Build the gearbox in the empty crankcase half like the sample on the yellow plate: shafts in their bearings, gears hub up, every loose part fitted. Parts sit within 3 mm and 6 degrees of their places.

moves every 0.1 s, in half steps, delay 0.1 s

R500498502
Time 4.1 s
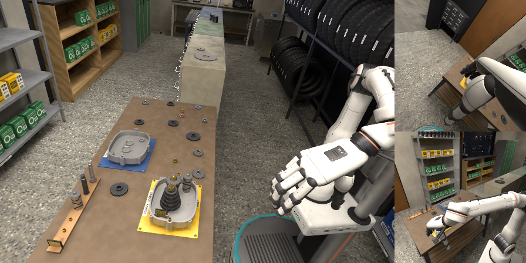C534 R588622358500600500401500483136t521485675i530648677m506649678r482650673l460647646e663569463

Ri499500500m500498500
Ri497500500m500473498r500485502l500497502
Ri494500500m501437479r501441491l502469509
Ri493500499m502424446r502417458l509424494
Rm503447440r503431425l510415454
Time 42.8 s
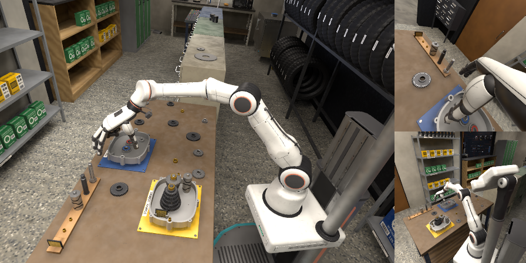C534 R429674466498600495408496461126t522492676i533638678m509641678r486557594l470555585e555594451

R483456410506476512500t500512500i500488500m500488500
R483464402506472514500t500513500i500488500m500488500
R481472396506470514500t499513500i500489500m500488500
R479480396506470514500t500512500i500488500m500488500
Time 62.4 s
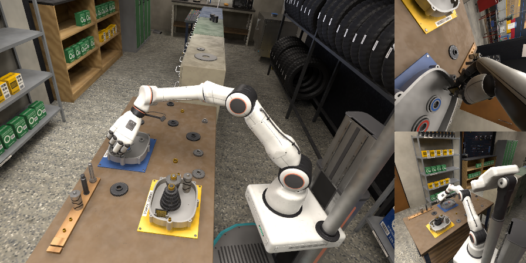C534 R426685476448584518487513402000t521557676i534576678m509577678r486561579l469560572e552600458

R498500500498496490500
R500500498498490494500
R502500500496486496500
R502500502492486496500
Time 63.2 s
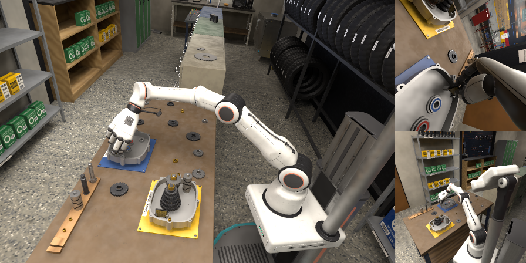C534 R426686477454589500496498400000t521557676i534576678m509577678r486561579l469560572e544616466

R500502510482502500500
hold
R502496498498500500500
hold
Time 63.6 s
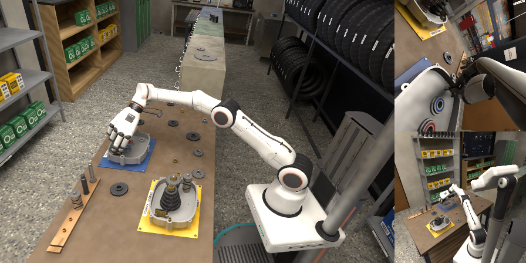C534 R426687478454588490495487401000t521557676i534576678m509577678r486561579l469560572e543621469

hold
R502504500
R502510500498500502500
R502512500
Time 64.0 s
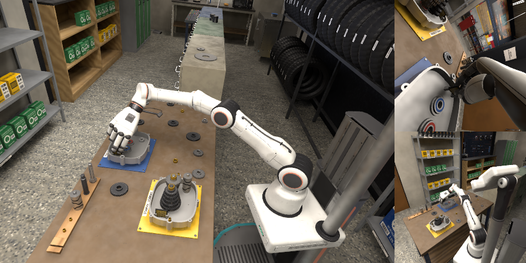C534 R426688478454588490495486401000t521557676i534576678m509577678r486561579l469560572e543622469

R502510498
R502506498
R502502498
hold
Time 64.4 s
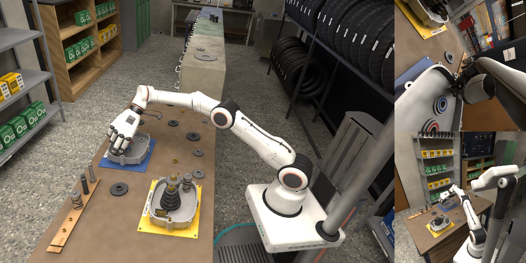C534 R426690478454588489496486401000t521557676i534576678m509577678r486561579l469560572e542622470

hold
Rt503517494i498491497m499490495
Rt501506498i499497499m500497498
Rt500499500i500501500m500501500
Rt500499500i500501500m500501500
Rt500499500i500502500m500502500
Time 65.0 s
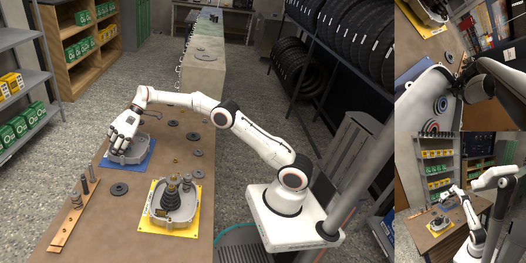C534 R426690478454588489496486401001t521555676i534578678m509579678r486561579l469560572e542622469

Rt500498500i500502500m500502500
Rt500494500i500506500m500505500r500499502l500499502
Rt500490500i500509500m500508500r500500505
Rr500499506l501497507
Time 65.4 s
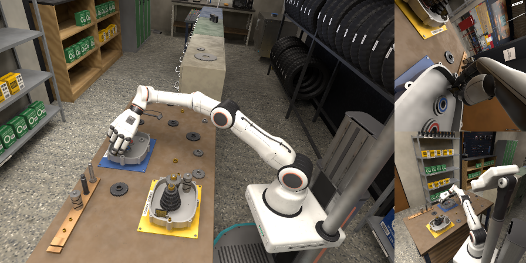C534 R426690478454588489495485401010t521551676i534582678m509583678r486561581l468559573e542622469

Rr500495507l502496506
Ri500505501r500496506l501498507
Ri501506501r500498506l501499505
Rr500501505l500501504
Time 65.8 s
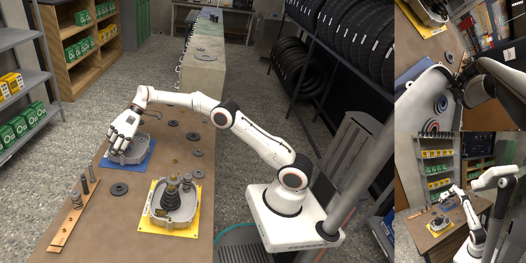C534 R426690479454588489495486401020t521545676i533585677m509588678r486557589l470555581e542622470

Ri501507501r500500503l500500502
R502496496r500500502l500500501
R502486496i501507502
R502472496i501507502
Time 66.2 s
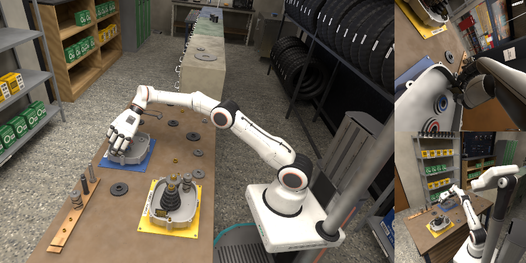C534 R426689479454588489496486401022t521545676i533587677m509588678r486557594l469555584e543622470

R500458492500504498500i501507502
R500452490498508496500i500500501
R496452480496518494500i500496499
R490460472494528492500
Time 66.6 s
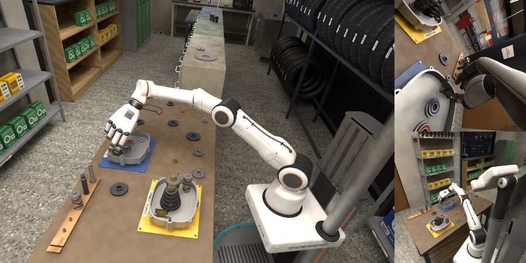C534 R425680477456589491488484402024t521545676i534591679m509588678r486557594l469555584e544617467

R488468466494532492500
R488476464494532492500
R488480466496532492500
R488482466496534492500
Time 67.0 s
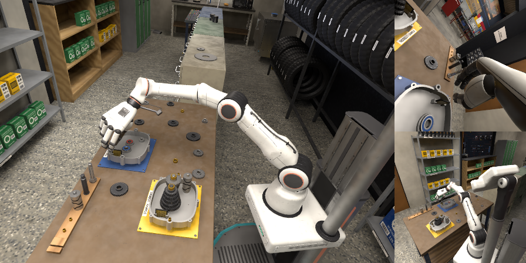C534 R422675470462592497463482409023t521544676i534589678m509588678r486557594l469555584e548607461

R488482466494534492500
R488484466494532492500
R488486468494532492500
R488486468494534492500
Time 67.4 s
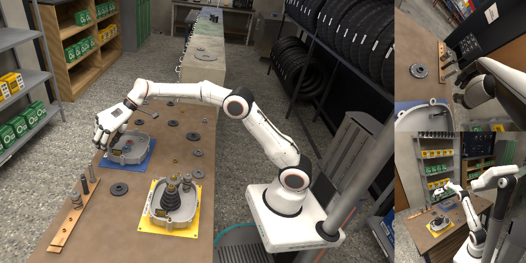C534 R419672463469595500440481422023t521544676i534589678m509588678r486557594l469555584e551600455

R486488468496534492500
R486488466496532492500
R488490468496532492500
R486488468496534492500
